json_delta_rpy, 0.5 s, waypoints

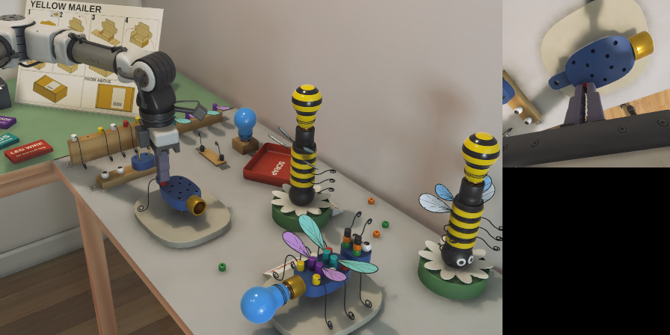R 614 -46 862, 0 -1 -100, -20 -98 1, 5. Base. Camera 135 -984 1493, 52 69 -51, 80 -60 0

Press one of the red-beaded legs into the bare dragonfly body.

{"arm": {"position": {"x": 0.0, "y": 0.1, "z": 5.3}, "rotation": {"roll": 0.0, "pitch": 0.5, "yaw": 0.0}, "grip": 0.07}, "base": {"forward": -0.1, "left": -0.1, "turn_left": 0.0}}
